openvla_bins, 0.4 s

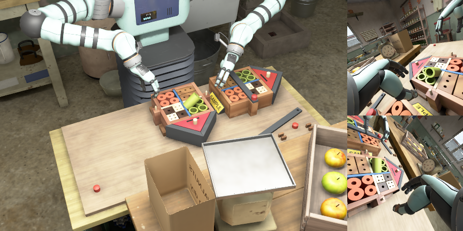R -87 -87 1420, 4 71 70, 76 43 -49, 40, tips 13 13 105, 20 65 106, 5 65 106. L 168 -129 1487, -39 77 50, 7 -52 85, 46, tips 13 -10 105, 20 -69 105, 5 -69 105. Base. Camera 1107, -4 -72 -69

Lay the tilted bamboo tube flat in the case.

86 160 108 126 101 100 125 128 128 128 128 128 128 128 128 128 107 139 128 129 73 142 145 128 128 128 128 128 128 128 128 128 128 128 128
